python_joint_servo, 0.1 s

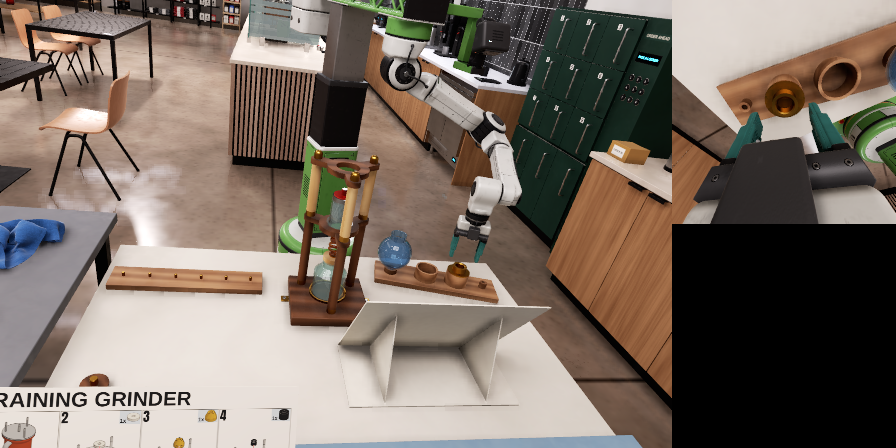R joints -76 68 111 98 -64 -74 6, 704 139 128, 0 0 -100, -58 -81 0, 68. Torso joints 527. Base. Camera 1621 -809 818, -79 41 -47, 39 91 15
arm.servo_j([-1.320, 1.190, 1.931, 1.707, -1.123, -1.295, 0.102])
arm.gripper.move(0.068)
torso.move(0.527)
base.move(0.000, 0.000, 0.000)

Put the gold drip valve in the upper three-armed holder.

arm.servo_j([-1.316, 1.155, 1.953, 1.666, -1.095, -1.265, 0.118])
